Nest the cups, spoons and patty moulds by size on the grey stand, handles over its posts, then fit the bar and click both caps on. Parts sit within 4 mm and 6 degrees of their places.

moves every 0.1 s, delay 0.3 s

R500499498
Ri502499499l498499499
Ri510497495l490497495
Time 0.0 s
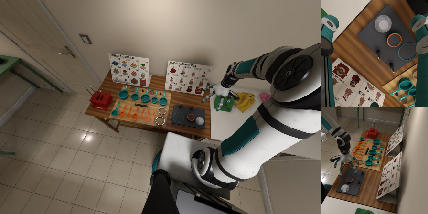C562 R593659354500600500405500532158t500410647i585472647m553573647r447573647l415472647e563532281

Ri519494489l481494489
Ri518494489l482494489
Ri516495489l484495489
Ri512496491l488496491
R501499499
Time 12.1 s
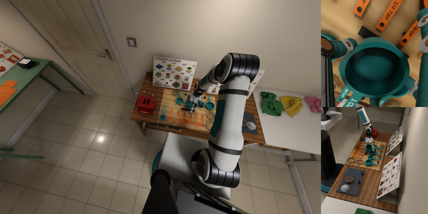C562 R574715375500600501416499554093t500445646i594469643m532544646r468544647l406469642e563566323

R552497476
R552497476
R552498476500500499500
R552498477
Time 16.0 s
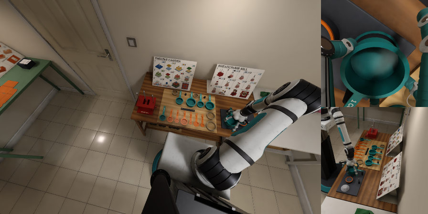C562 R656723337500600500416500554092t500445646i594469643m532544646r468544647l406469643e612576301

R500503499
hold
hold
hold
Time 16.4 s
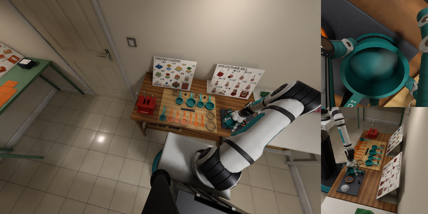C562 R656727337500600500416500554092t500445646i594469643m532544647r468543646l407470643e613579302

Rt500503500m499497500r501498500
Rt500501500m500500501r500500501
Rt500499500m500501500r500501500
Rm500501500r499501500
Rt500499500m501501500
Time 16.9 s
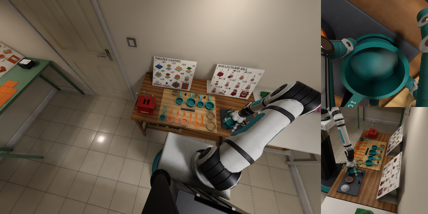C562 R656727337500600500416500554093t500445647i594469643m532544647r468543646l407470643e613579302

Rt500499500m501501500r499501500
Rt500495500i501500499m503504500r497504500l499500499
Rt500494500i510497494m503505500r497505500l490497494
Rt500496500i512496492l487496492
Ri512496492l486495490
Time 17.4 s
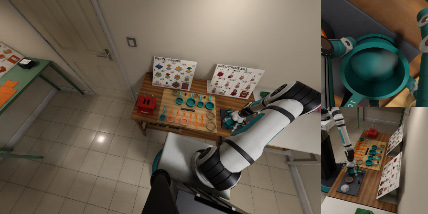C562 R656727337500600500416500554096t500443647i594469643m533545647r467545646l407470643e613579302

Ri510497492l490496492
Ri507498494l493497494
Ri505499496
hold
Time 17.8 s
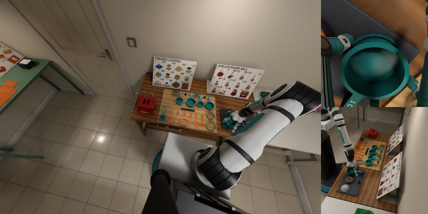C562 R656727337500600500416500554106t500438647i605466636m536550647r464549646l395466636e613579302

R499497500l499500499
R499492500
R498485500
R497477500l498499498
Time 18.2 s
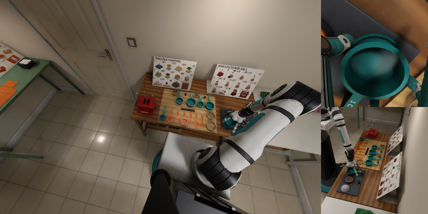C562 R656727337500600500416500554107t500438647i613464629m536550647r464549646l388463630e613579302

R490474505
R478474513500501500500
R466480520l499500499
R459488525500501500500
